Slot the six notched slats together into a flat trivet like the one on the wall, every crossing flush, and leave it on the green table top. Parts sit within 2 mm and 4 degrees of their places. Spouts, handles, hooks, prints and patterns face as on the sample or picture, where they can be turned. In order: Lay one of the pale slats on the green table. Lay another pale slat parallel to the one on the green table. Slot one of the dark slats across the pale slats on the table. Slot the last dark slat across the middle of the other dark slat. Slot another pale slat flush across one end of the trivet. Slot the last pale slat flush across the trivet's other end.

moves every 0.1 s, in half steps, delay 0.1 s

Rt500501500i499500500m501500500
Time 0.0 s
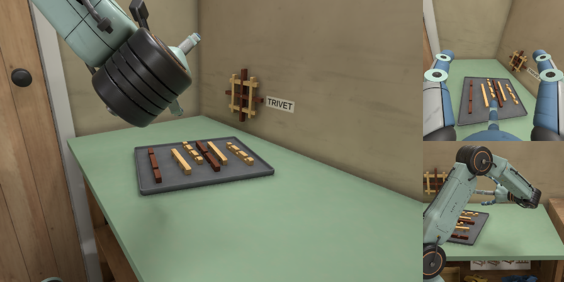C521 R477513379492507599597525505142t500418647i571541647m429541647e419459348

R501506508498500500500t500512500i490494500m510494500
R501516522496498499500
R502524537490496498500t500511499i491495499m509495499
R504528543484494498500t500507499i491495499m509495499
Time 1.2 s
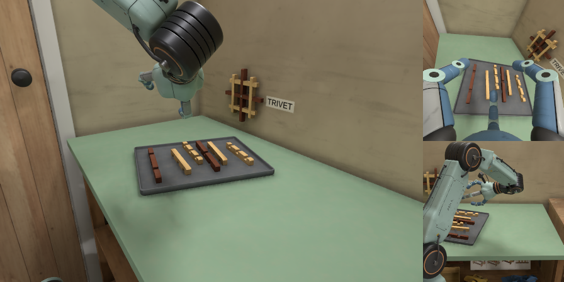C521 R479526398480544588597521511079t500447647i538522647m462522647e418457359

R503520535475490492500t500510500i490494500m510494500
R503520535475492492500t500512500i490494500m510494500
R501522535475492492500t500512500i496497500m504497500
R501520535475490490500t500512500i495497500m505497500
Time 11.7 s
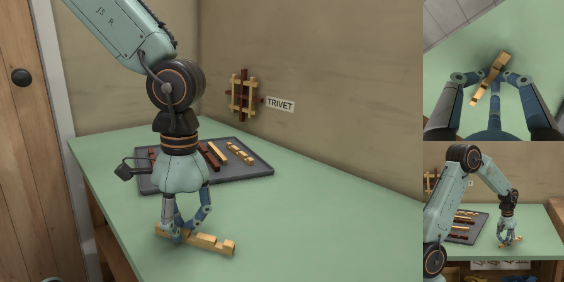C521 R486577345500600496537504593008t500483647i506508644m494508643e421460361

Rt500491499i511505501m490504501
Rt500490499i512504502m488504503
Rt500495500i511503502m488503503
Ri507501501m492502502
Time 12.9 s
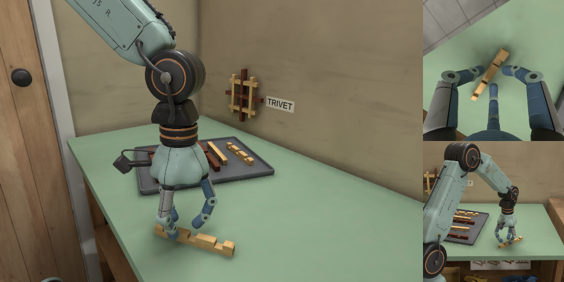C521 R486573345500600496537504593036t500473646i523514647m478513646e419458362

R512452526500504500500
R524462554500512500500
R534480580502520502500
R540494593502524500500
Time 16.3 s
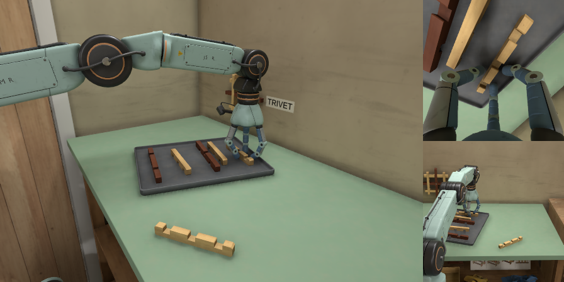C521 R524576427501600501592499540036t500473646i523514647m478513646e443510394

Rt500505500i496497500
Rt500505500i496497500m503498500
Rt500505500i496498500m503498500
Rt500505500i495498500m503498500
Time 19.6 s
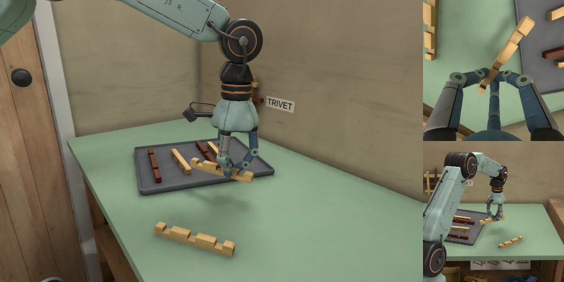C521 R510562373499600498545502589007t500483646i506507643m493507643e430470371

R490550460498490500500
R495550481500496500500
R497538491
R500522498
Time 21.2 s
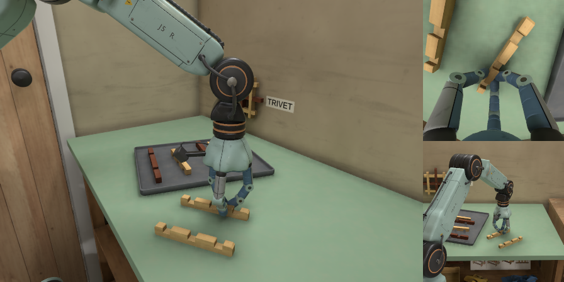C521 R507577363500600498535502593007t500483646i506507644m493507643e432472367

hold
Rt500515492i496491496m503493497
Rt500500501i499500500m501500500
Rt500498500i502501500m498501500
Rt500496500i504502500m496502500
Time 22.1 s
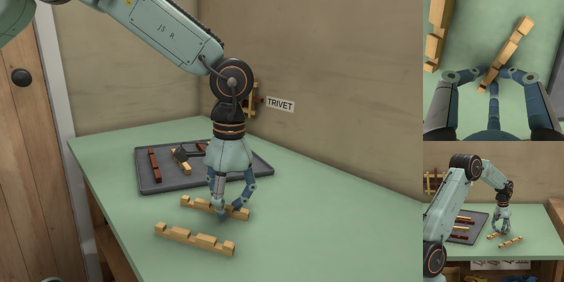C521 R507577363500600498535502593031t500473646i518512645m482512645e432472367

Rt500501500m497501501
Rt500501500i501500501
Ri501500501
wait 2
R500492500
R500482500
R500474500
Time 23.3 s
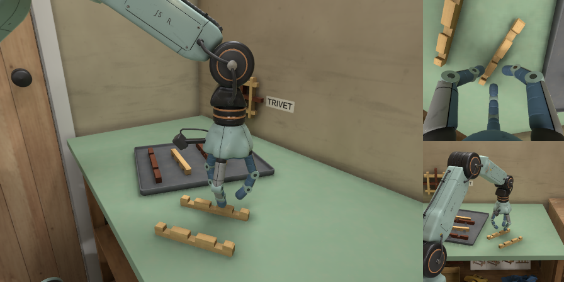C521 R507570364500600498537502593037t500473646i523513647m477513646e429469368

R486480579500526500500
R482494588500534500500
R482498590502536500500
R484500589502536500500
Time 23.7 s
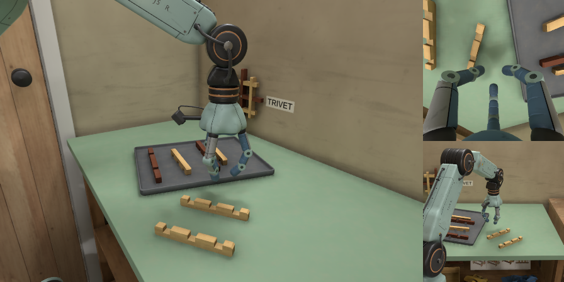C521 R504564379500600498553502585037t500473646i523513647m477513646e426466374

R485502587502534500500
R483502586502534500500
R483500586500536500500
R484500589500536498500
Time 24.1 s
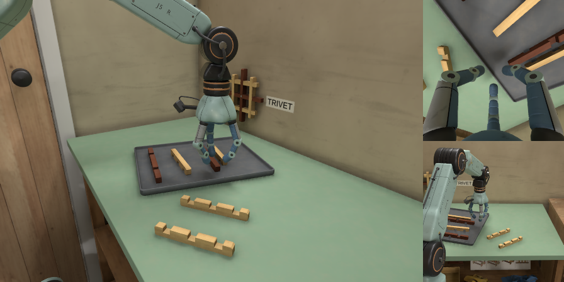C521 R501564398499600499573501568037t500473646i523513647m477513646e424467381

R484500589502536498500
R483502586502534500500
R483506582502532500500
R486514577502528498500
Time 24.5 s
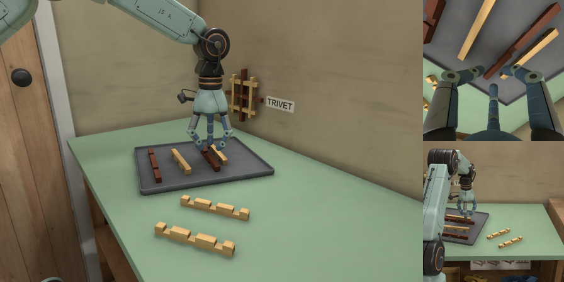C521 R498564418500600500588500547037t500473646i523513647m477513646e423469389

R487520569500520498500
R490520553500510500500
R493516535502504500500
R497508518502502500500
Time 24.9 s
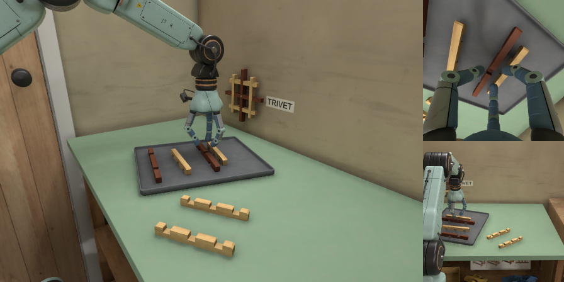C521 R495568432500600500595500533037t500473646i523513647m477513646e424474395

R499504506
hold
hold
R500514500
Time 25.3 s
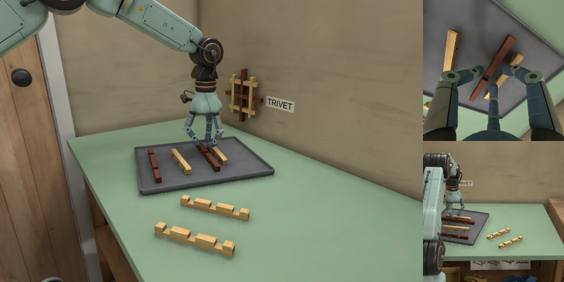C521 R495569435500600500595500532037t500473646i523513647m477513646e424475397

R500528500
R500532500
R500526500
R500516500
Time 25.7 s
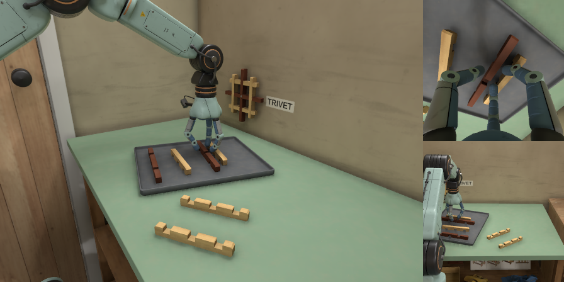C521 R495574435500600500595500532037t500473646i523513647m477513646e425477397

hold
hold
hold
Rt500504500i495497500m503498500
hold
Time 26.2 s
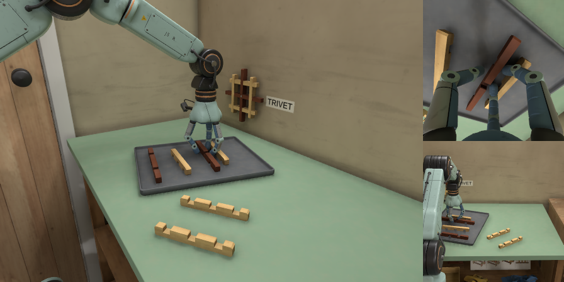C521 R495576435500600500595500532036t500473646i523513647m477513646e425477397

Rt500504500m503498500
Rt500504500i495497499m503498500
Rt500504500i495497500m503498500
Rt500504500m503498500
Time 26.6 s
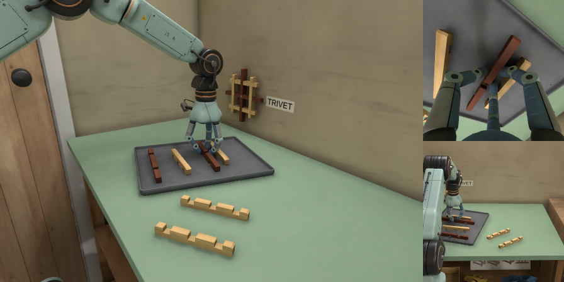C521 R495576435500600500595500532025t500479646i517510646m481511646e425477397

Rt500504500i496498500m504498500
Rt500502500i495497500m504498500
Rt500499500i500499500m504498500
Rm504497500
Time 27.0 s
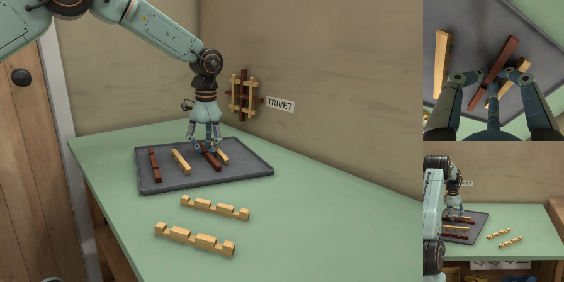C521 R495576435500600500595500532019t500481647i513508647m484510647e425477397

Ri501500499m504497500
Rm505497500
Rm505497500
Rm505496499
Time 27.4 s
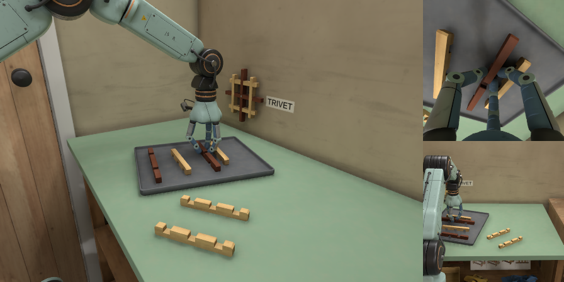C521 R495576435500600500595500532018t500479647i514508647m488508647e425477397

Rm506496499
Rm506496499
Rm506496499
Rt500506498i494496497m508495495
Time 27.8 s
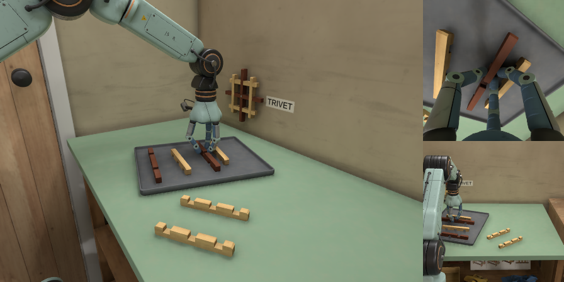C521 R495576435500600500595500532016t500479647i514508647m491506648e425477397

Rt500515493i483490490m518489487
Rt500523488i475485482m526483477
R500492500t500524487i478487483m525482477
R500478500i479488484m524482478
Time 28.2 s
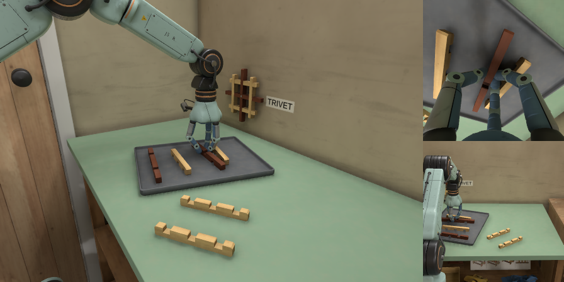C521 R495576435500600500595500532007t500481646i508504643m497506645e425477397

R500466500m523482479
R500462500
R500470500
R500486500
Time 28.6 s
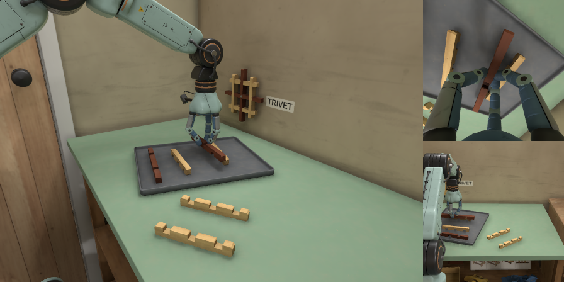C521 R495569435500600501595500532007t500481646i508505643m497506645e424475397

hold
hold
R502480484500502500500
R503462464500508500500
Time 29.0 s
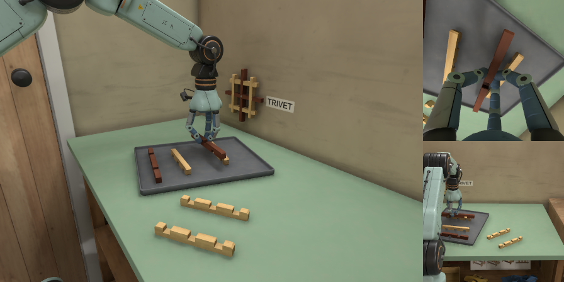C521 R495568435500600500595500532007t500481646i508505643m497506645e423474396

R506468434500518502500
R507486412500526502500
R509496400499532504500
R507498400499534504500m522481479
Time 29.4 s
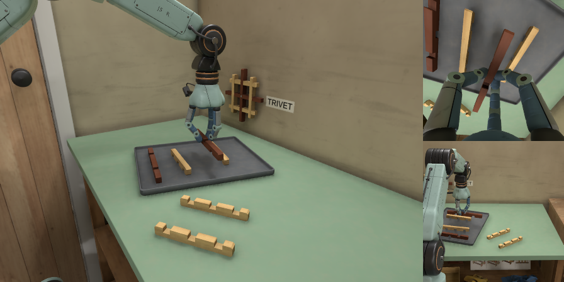C521 R496562419499600501599501517007t500481646i508505643m497506645e422468390

R509500402499536504500
R509500402499536504500
R509498400499536504500
R509500398499536504500
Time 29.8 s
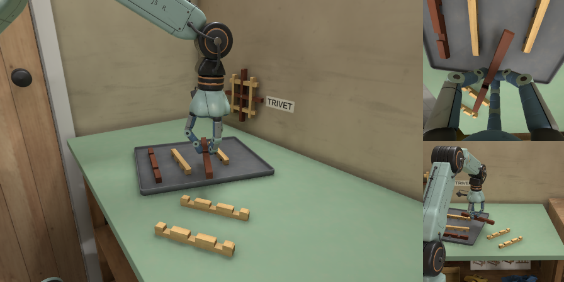C521 R497562398497600502599504490007t500481646i507505643m497506645e422465381

R509500400499534504500
R509500400499534504500
R509500402499534504500
R507504402499534504500
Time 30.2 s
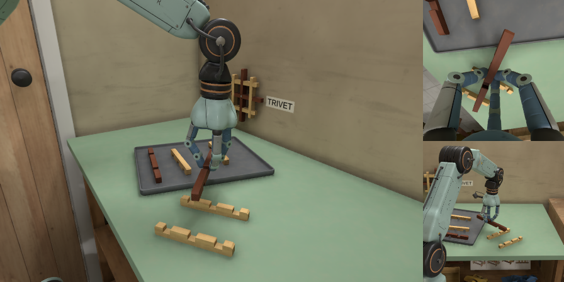C521 R499562376494600504593507465007t500481646i507505643m497506645e423464372

R507514416500526502500
R506524432500516500500
R504532458500508500500t500523487m521480479
R501536480
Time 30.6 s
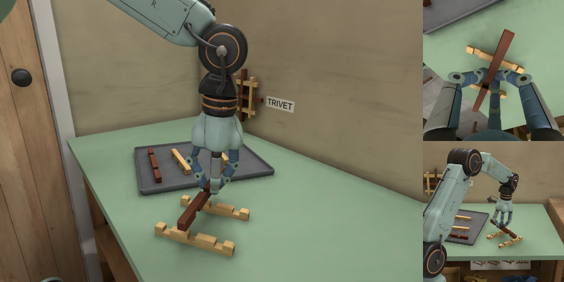C521 R500566359494600505586508449007t500481646i507505643m497506645e426465364

R501524496
hold
hold
hold
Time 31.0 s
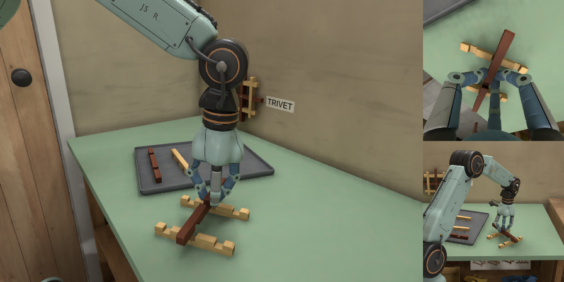C521 R500570358494600505586508449006t500481646i507505643m497506645e428467363

R499504496495498495500
R495506493493498493500
R496504497495498495500
R498500498
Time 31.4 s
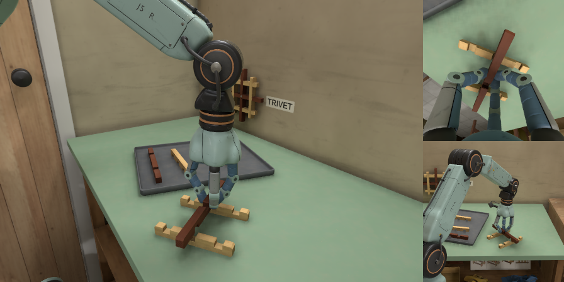C521 R500571357497600502586504450006t500481646i507505643m497506645e427466364

hold
hold
R500504500
R500508500
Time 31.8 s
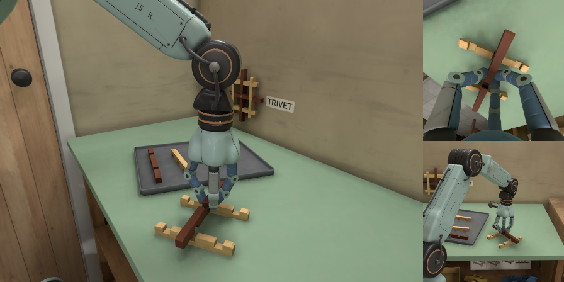C521 R500571357497600501587503450006t500482646i507505643m497506645e426465364

R500508500
R500508500
R500508500m521479479
R500508500
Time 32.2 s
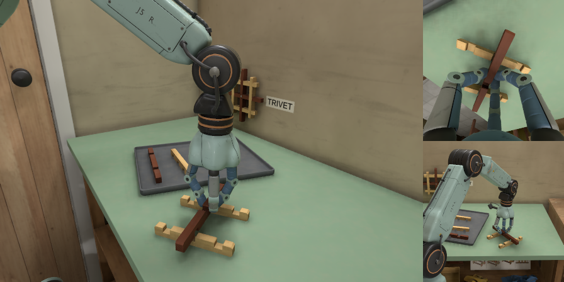C521 R500573357497600501587503450006t500482646i507505643m497506645e427466364

hold
hold
hold
Rt500512494i489493492m512490491
Rt500499500i499500500m501500500
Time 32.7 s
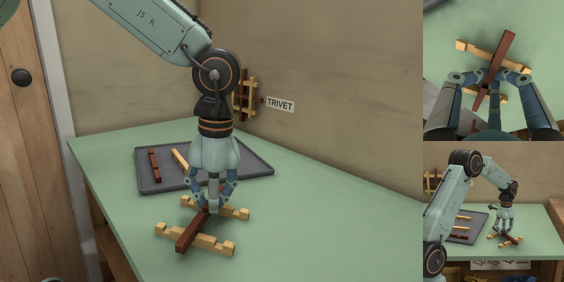C521 R500573357497600501587503450006t500481646i507505643m496506645e427467364

Rt500498500i502501500m498501500
Rt500496500i503502500m497502500
Rt500491500i510506501m486506500
Rt500489500i511506502m482507500
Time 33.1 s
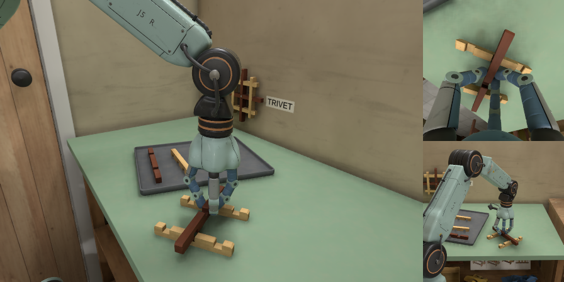C521 R500573357497600501587503450012t500478646i509506644m495508646e427467364

Rt500495500i510506502
Rt500502500i507503502m492502500
Ri504502501
hold
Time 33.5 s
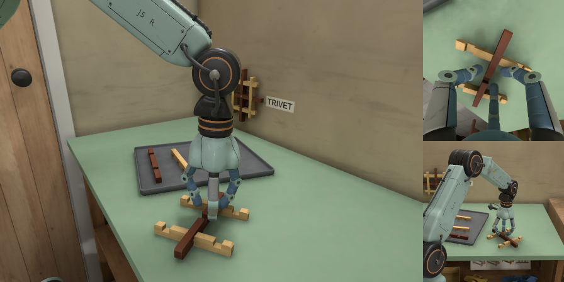C521 R500573357497600501587503450036t500470646i520512646m478514646e427467364

hold
R495490495
R490482488502496502500
R485484479503492505500
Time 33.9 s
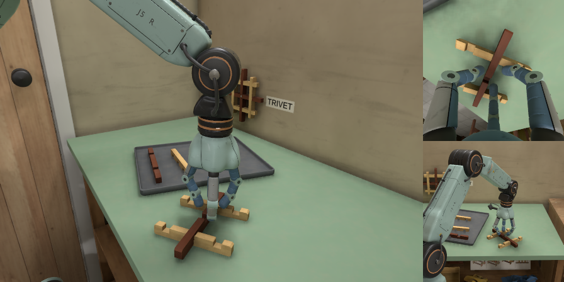C521 R499573356497600501587503450036t500473646i522513646m478513646e427466364

R480494473503492507500
R478500470503492507500
R477500468503492507500
R476500470505492505500
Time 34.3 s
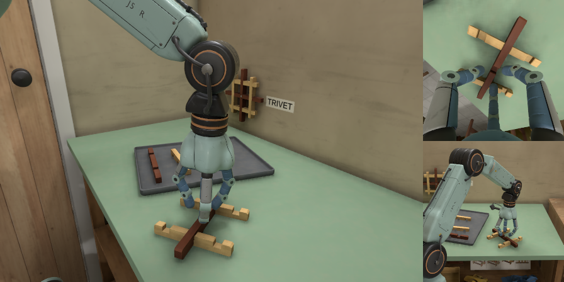C521 R495571351493600503589508455036t500473646i522513646m478513646e426464361

R478500470503492505500
R480504473501494504500
R483506479501496504500
R492508489
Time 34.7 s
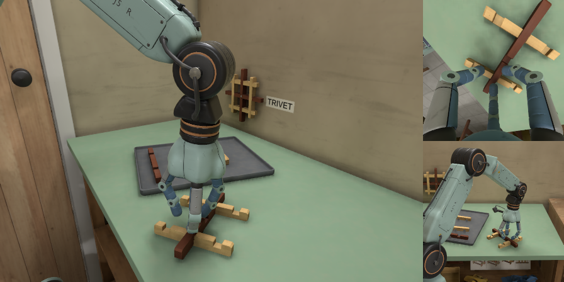C521 R490571345490599505591512461036t500473646i522513646m478513646e425463358

R499512496
R500514500
R498514500m499500501
R498514500i501501501
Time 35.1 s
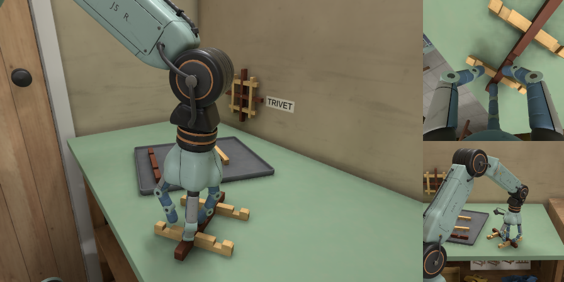C521 R489573343489599506591513462036t500473646i522513646m478513646e425464357

R500518500m499501501
R498524502
R498526502m499502502
R496526501i502503503m499503503
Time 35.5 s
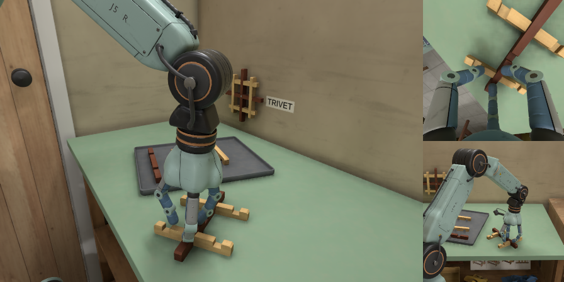C521 R489573343490599505592511461035t500473646i522511645m477511645e426464357

Ri502504503m499504503
R496526501i502505504m499505503
hold
R496524501i502506504m499506503
R496512501i503506504m499506503
R497498504i503506504m499506503
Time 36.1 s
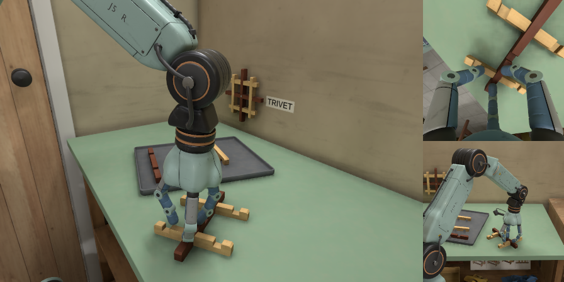C521 R489573343490599505592511461035t500473646i522512646m477512646e425464358

R504492513i503505503m498505503
R511490522
R512492530i501500500m499499500
R513496534i499497498m501497498
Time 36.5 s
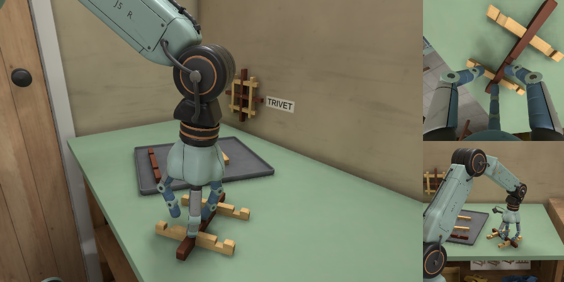C521 R490571346489599505591513461041t500473646i525517649m476517649e425464359

R515498535
R515500535i499497498m501498498
R513500534
R513500536m500499500
